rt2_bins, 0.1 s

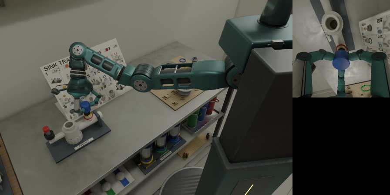R 220 563 158, 0 1 -100, 96 -27 0, 37, tips 0 -27 136, 23 13 135, -22 13 137. Base. Camera -426 358 783, 73 -7 -68, -11 -99 -2

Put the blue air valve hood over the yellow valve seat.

0 128 128 127 128 128 128 218 128 128 128 128 128 128 128 128 128 128 128 128
